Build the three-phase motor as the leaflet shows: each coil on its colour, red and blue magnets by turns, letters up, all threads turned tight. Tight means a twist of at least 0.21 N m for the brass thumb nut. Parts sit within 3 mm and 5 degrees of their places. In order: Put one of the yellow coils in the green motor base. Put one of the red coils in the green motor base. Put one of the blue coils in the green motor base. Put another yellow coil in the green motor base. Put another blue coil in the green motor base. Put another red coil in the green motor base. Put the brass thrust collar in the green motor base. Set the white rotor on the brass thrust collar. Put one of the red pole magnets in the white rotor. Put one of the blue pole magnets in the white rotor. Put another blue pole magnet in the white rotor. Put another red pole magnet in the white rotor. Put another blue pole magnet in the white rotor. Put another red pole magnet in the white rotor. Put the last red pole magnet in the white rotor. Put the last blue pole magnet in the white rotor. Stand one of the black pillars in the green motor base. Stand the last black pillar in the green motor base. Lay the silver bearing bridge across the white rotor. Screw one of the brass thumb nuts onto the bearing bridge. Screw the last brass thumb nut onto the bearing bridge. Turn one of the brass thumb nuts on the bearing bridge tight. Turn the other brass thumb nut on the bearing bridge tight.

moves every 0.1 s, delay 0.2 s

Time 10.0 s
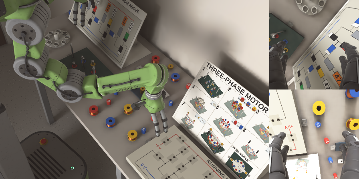C548 R506775457499600500450500587126t518426647i518574647m482574647r482426647e433731463 L431755600500600500528500596126t518574647i518426647m482426647r482574647e371715557

R502501501500500500500 B476542454
B482532465
B490518480
hold
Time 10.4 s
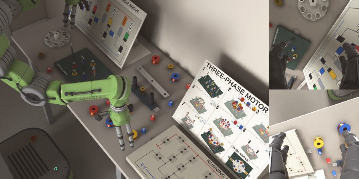C548 R477774442501600500464500593126t518426647i518574647m482574647r482426647e407731458 L423754594501600500542500591126t518574647i518426647m482426647r482574647e360715560

hold
hold
hold
hold
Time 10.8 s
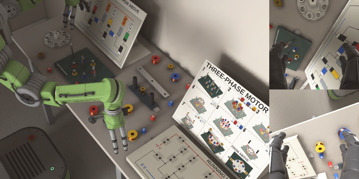C548 R474775440500600500466500594126t518426647i518574647m482574647r482426647e401731458 L424754593500600500544500590126t518574647i518426647m482426647r482574647e358715562

hold
hold
hold
hold
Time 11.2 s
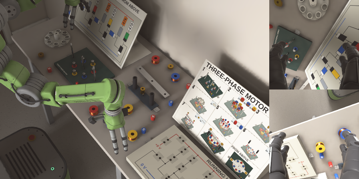C548 R474775440500600500466500594126t518426647i518574647m482574647r482426647e401731458 L424754593500600500544500590126t518574647i518426647m482426647r482574647e357715561

hold
hold
R498503500e500505500 L498504500e500505500
R498511500e500512500 L498511500e501512500
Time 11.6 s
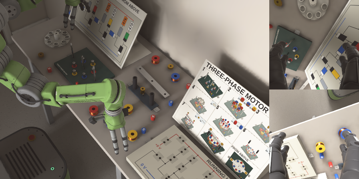C548 R474775440500600500466500594126t518426647i518574647m482574647r482426647e401731458 L424754593500600500544500590126t518574647i518426647m482426647r482574647e358715561

R498516500e501517500 L498516500e501517501
R499513500e501515500 L499514500e501514501
R500506500
hold
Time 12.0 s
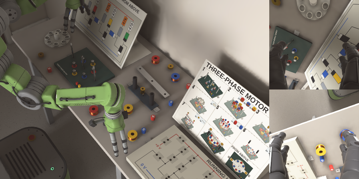C548 R474780440500600500466500594126t518426647i518574647m482574647r482426647e401735458 L424759593500600500544500590126t518574647i518426647m482426647r482574647e357719561

hold
hold
hold
R504499505t500503500i500497500m500497500r500503500
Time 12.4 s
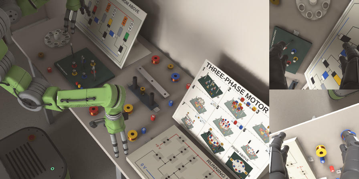C548 R474781440500600500466500594126t518426647i518574647m482574647r482426647e401737458 L424760593500600500544500590126t518574647i518426647m482426647r482574647e357720561

R513500512t500508500i500492500m500492500r500508500
R526505523t500512500i500488500m500488500r500512500
R535510531t500510500i500489500m500489500r500511500
R531512527t500508500i500489500m500489500r500511500
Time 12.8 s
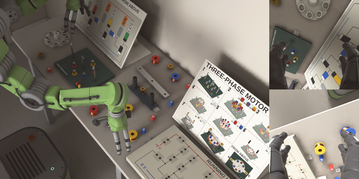C548 R478781443500600500466500594120t518432647i518568647m482568647r482432647e403737458 L424760593500600500544500590126t518574647i518426647m482426647r482574647e357721561

R519512518t500506500i500489500m500489500r500511500
R507508508t500505500i500489500m500489500r500511500
Rt500506500i500489500m500489500r500511500
Rt500507500i500489500m500489500r500511500
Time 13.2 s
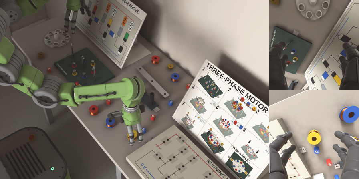C548 R489787453499600500466500594095t518443647i518554647m482554647r482446647e413736460 L424760593500600500544500590126t518574647i518426647m482426647r482574647e357721561

Rt500508500i500489500m500489500r500511500
Rt500508500i500489500m500489500r500511500
Rt500509500i500488500m500488500r500512500
Rt500509500i500488500m500488500r500512500
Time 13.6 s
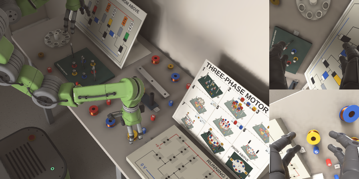C548 R489787453500600500466500594076t518450647i518542647m482542647r482458647e413736460 L424760593500600500544500590126t518574647i518426647m482426647r482574647e357721561

Rt500509500i500494500m500494500r500506500
R499498500t500511500i500494500m500494500r500506500
Rt500512500
Rt500503499i500494499m500494499r500506499
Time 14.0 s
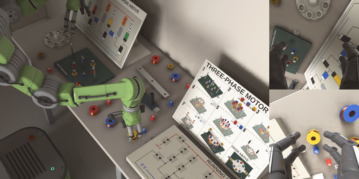C548 R490787453500600500466500594051t518463647i518530647m482530647r482470647e413736460 L424760593500600500544500590126t518574647i518426647m482426647r482574647e357721561

Rt500510497i500483495m500483495r500517495
Rt500502499i500498499m500498499r500502499
Rt500510498i500491497m500491497r500509497
R499501500t500500501i500508502m500508502r500492502
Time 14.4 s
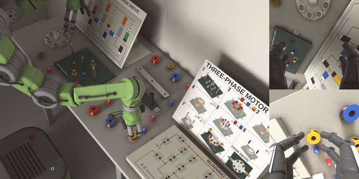C548 R490787453500600500466500594029t518473645i518519645m482519645r482481645e413736460 L424760593500600500544500590126t518574647i518426647m482426647r482574647e357721561

R501505501
R502509501
R502512500t500498501
R500513500
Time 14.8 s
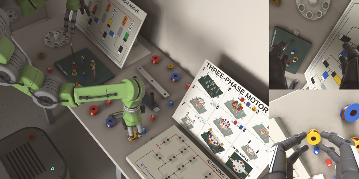C548 R490788453500600500466500594032t518475646i518523646m482523646r482477646e414736460 L424760593500600500544500590126t518574647i518426647m482426647r482574647e357721561

R499510500
R498507500
hold
hold
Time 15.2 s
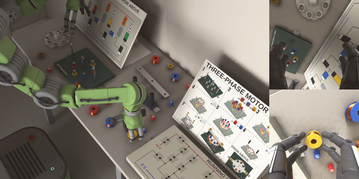C548 R491794453500600500466500594035t518474647i518525646m482525646r482475646e414737460 L424760593500600500544500590126t518574647i518426647m482426647r482574647e357721561

hold
Rt500505500i500496500m500496500r500504500
hold
Rt500505500i500496500m500496500r500504500
Rt500505500i500496500m500496500r500504500
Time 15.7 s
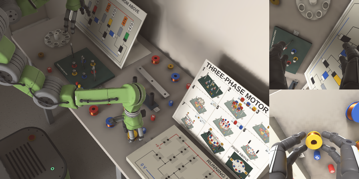C548 R491794453500600500466500594034t518475647i518525646m482525646r482475646e414737460 L424760593500600500544500590126t518574647i518426647m482426647r482574647e357721561

Rt500505500i500496500m500496500r500504500
Ri500496500m500496500r500504500
Rt500504498i500495498m500495498r500505498
Rt500508496i500488495m500488495r500512495
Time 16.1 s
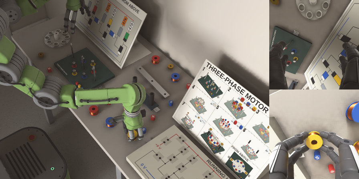C548 R491794453500600500466500594023t518481647i518520646m482520646r482480646e414737460 L424760593500600500544500590126t518574647i518426647m482426647r482574647e357721561

Rt500513494i500481492m500481492r500518492
hold
R499497500r500516494
R499493500
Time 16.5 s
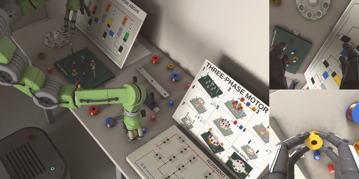C548 R491794453500600500466500594018t519484646i518517645m482517645r482483645e414737460 L424760593500600500544500590126t518574647i518426647m482426647r482574647e357721561

R498485502
R496471506t499509497i500488496m500488496r500512496
R493458514i500487495m500487495
R486450527t499511495i500485494m500484494r500515494
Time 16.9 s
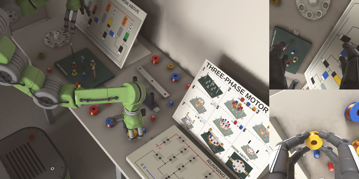C548 R491792453500600500466500594017t519484645i518517645m482517645r482484645e414737460 L424760593500600500544500590126t518574647i518426647m482426647r482574647e357721561

R480449541500501501500t499513495i500482493m500482493r500518493
R474452554t499514494i500481492m500481492r500519492
R469460564
R466474568501501501500
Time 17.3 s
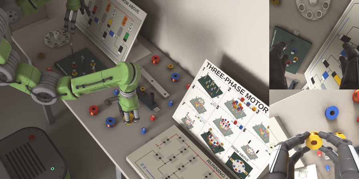C548 R486773463501600500466501594017t519484646i518517645m482517645r482484645e411733464 L424760593500600500544500590126t518574647i518426647m482426647r482574647e357721561

R465487569
R465494570
R466498571500501501500
R466499571
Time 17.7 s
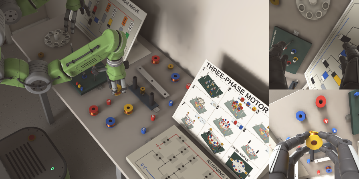C548 R473761490501600500468500595017t519484646i518516645m482517645r482484645e403727471 L424760593500600500544500590126t518574647i518426647m482426647r482574647e357720561

R465501570
R464504570501501501500
R465510569
R467522566502501500500
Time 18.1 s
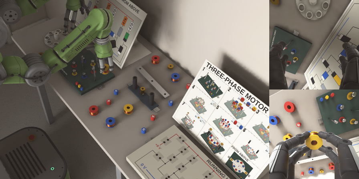C548 R461761516500600499469501595017t519484646i518516645m482517645r482484645e400726479 L424760593500600500544500590126t518574647i518426647m482426647r482574647e357721561

R470533558
R476538546
R483534532
R490522518
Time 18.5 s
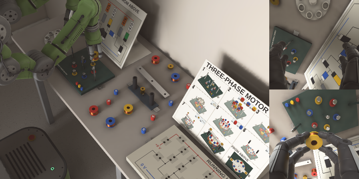C548 R448768544500600499470501595017t519484646i518516645m482517645r482484645e400733491 L424760593500600500544500590126t518574647i518426647m482426647r482574647e357721561

R494511508 L499499499
hold
hold
hold
